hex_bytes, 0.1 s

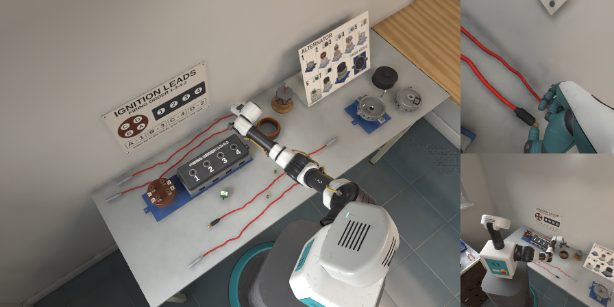R 39 1349 816, 16 99 5, -58 5 82, 18, tips 17 24 106, 17 70 108, 6 43 74, -10 40 66, -22 39 60. Base. Camera 1374, -1 90 43, 100 1 0

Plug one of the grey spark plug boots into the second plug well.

7CC7ED7A9808823836CE47FC7F37FE7FA8197FA800800800800800800800800800800800800
